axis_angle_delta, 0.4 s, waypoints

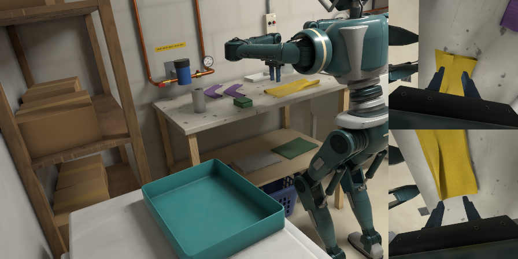R 410 -113 987, 0 0 -100, 100 -1 0, 45. L 398 131 968, 1 0 -100, 100 0 1, 41. Base. Camera -939 1079 1390, 88 -30 -38, -37 -92 -14

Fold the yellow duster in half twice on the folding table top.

right position: 0.0 0.0 0.0
left position: -1.0 0.0 -7.0; rotation: 0.14 -0.99 -0.02 0.8; gripper: 3.8
base: 0.0 0.0 0.0
